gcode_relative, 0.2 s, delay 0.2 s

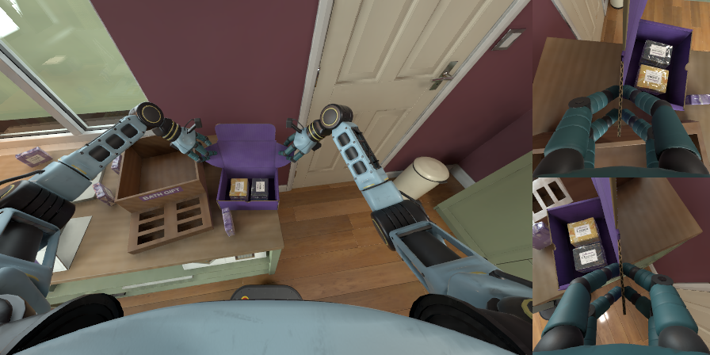R 578 -70 993, 15 55 -82, 96 -26 0, 0, tips 18 -7 131, 19 6 131, -19 9 130, -19 -5 130. L 577 208 993, 14 -56 -82, -97 -24 0, 0, tips 19 6 131, 19 -7 131, -19 -8 130, -19 5 130. Base. Head 0 54. Camera 128 1 1476, 58 0 -82, 0 -100 0

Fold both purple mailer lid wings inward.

T1 G91 G1 X-4.7 Y3.4 Z0.0 A-0.2 B0.1 C-7.7 S0.3
T2 G91 G1 X-4.4 Y-2.9 Z0.2 A0.1 B0.1 C7.9 S0.0
